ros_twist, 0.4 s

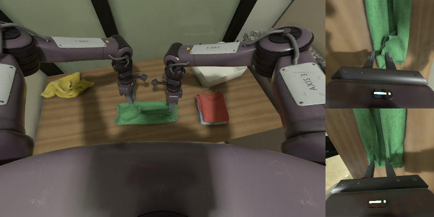R 425 -40 55, -31 5 -95, 95 -1 -31, 30. L 471 169 55, -28 -2 -96, -95 16 27, 30. Base. Head 0 64. Camera 119 1 672, 43 0 -90, 0 -100 0

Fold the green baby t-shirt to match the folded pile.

right_twist: {linear: {x: 0.006, y: 0.003, z: 0.024}, angular: {x: -0.05, y: -0.33, z: 0.06}}
right_gripper: {position: 0.084}
left_twist: {linear: {x: -0.016, y: 0.019, z: 0.025}, angular: {x: 0.04, y: -0.30, z: 0.22}}
left_gripper: {position: 0.090}
cmd_vel: {linear: {x: 0.000, y: 0.000}, angular: {z: 0.000}}
head: {pan: 0.00, tilt: 0.00}
